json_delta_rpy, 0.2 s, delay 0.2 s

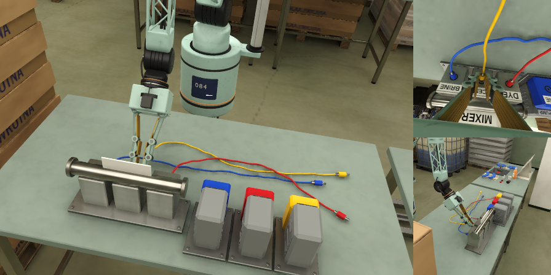R 812 -87 86, 70 0 -71, 0 100 0, 16. Camera 1548 204 866, -76 -9 -65, -18 98 7

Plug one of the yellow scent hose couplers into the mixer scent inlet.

{"arm": {"position": {"x": 6.1, "y": -0.1, "z": 0.3}, "grip": 0.00}}
